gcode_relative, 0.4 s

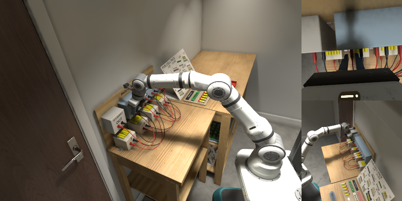R 745 -150 183, 32 -13 -94, -38 -92 0, 21. Base. Camera 454 681 821, 18 -81 -55, -98 -14 -12

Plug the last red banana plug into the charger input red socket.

G91 G1 X-56.0 Y23.7 Z38.5 A0.0 B0.0 C0.0 S58.7
